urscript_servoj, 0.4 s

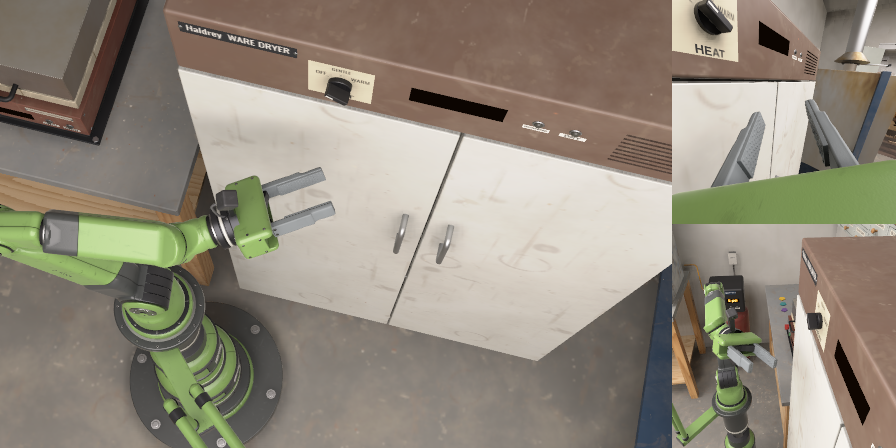R joints 38 -39 127 -60 -29 -123, 291 -107 1432, 95 -24 18, -29 -89 35, 53. Camera 35 -485 2736, 18 24 -95, 85 -52 3
servoj([0.6586, -0.6763, 2.2223, -1.0539, -0.5107, -2.1455])
rq_move(124)

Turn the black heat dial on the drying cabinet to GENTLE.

servoj([0.9917, -0.4190, 1.9454, -0.9061, -1.3608, -1.8494])
rq_move(156)
